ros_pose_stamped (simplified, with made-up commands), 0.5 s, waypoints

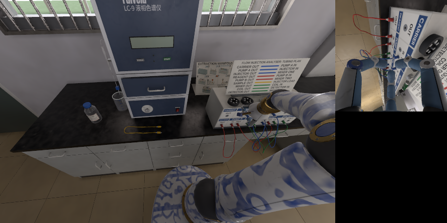R 405 -344 248, 42 -25 -87, 77 -42 48, 20, tips 0 -18 133, 16 9 132, -15 9 132. Base. Head -5 47. Camera 19 144 747, 68 -6 -73, -9 -100 0
pose: {position: {x: 0.4052, y: -0.3440, z: 0.2484}, orientation: {x: 0.833, y: 0.493, z: 0.120, w: 0.219}}
gripper: {position: 0.0197}
thumb: {thumb_x: 0.0000, thumb_y: -0.0177, thumb_z: 0.1329}
index: {index_x: 0.0157, index_y: 0.0088, index_z: 0.1321}
middle: {middle_x: -0.0154, middle_y: 0.0091, middle_z: 0.1325}
base: {forward: 0.0000, left: 0.0000, turn_left: 0.000}
head: {pan: -0.086, tilt: 0.821}

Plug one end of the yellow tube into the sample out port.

pose: {position: {x: 0.4152, y: -0.1477, z: 0.2749}, orientation: {x: 0.938, y: 0.223, z: 0.062, w: 0.259}}
gripper: {position: 0.0196}
thumb: {thumb_x: 0.0000, thumb_y: -0.0178, thumb_z: 0.1328}
index: {index_x: 0.0158, index_y: 0.0089, index_z: 0.1320}
middle: {middle_x: -0.0160, middle_y: 0.0088, middle_z: 0.1323}
